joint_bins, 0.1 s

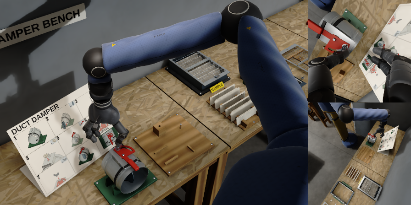R joints 104 49 -117 97 -72 6 118, 793 -386 1100, 1 0 -100, 94 34 1, 65, tips 0 -41 174, 15 46 176, -15 46 177. Torso joints 907. Base. Camera 135 191 2086, 44 -58 -68, -79 -61 0

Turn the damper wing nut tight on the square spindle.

128 127 128 125 128 129 126 163 128 127 128 128 128 128 128 128 128 128 128 128 128
